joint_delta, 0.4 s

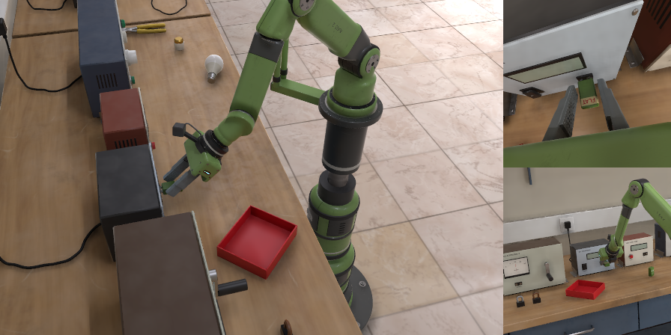R joints 20 42 114 52 -32 165, 476 -250 910, 52 -52 -68, -71 -70 0, 35. Camera 1085 308 1712, -64 -36 -68, -50 87 1

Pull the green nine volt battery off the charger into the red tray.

R498501498504501497465
